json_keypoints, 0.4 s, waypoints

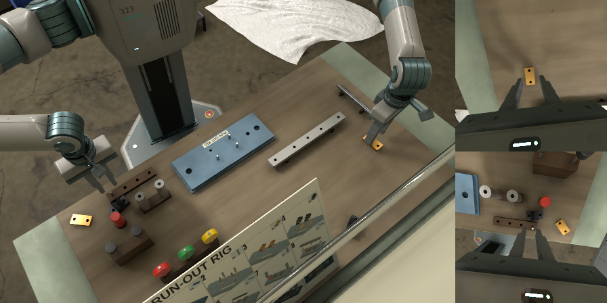R 429 -293 94, 0 1 -100, 16 -99 -1, 26. L 625 455 60, 0 0 -100, 24 -97 0, 46. Base. Camera 959 -162 977, -46 20 -87, 45 89 -4
{"right": {"points": [428.8, -294.2, 213.9, 425.2, -270.7, 94.1, 432.4, -315.7, 93.8]}, "left": {"points": [625.4, 455.3, 179.8, 633.2, 422.8, 60.0, 617.4, 486.7, 59.7]}, "base": [0.0, 0.0, 0.000]}

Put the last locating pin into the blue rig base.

{"right": {"points": [428.1, -298.6, 162.2, 424.4, -276.0, 42.2, 431.6, -321.1, 42.2]}, "left": {"points": [625.6, 455.5, 179.6, 633.4, 423.0, 59.7, 617.6, 487.0, 59.5]}, "base": [0.0, -0.1, 0.000]}
